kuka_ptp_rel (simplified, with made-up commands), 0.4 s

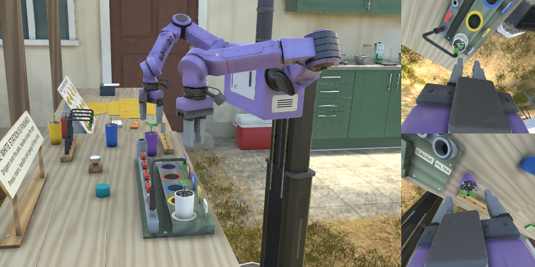R joints 139 53 29 124 -55 -71 39, 416 -252 161, 0 0 -100, 55 -84 0, 76. L joints 152 62 26 105 -39 -95 -20, 474 376 259, 0 0 -100, -96 -27 0, 26. Torso joints 836. Base. Camera 917 1480 626, -37 -89 -28, -92 38 2

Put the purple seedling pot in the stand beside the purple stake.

R: PTP_REL {A1 -7.69, A2 -1.57, A3 -0.43, A4 -1.66, A5 -7.85, A6 6.67, A7 0.37}
L: PTP_REL {A1 -0.04, A2 -0.11, A3 0.05, A4 -0.09, A5 0.11, A6 -0.03, A7 -0.01}
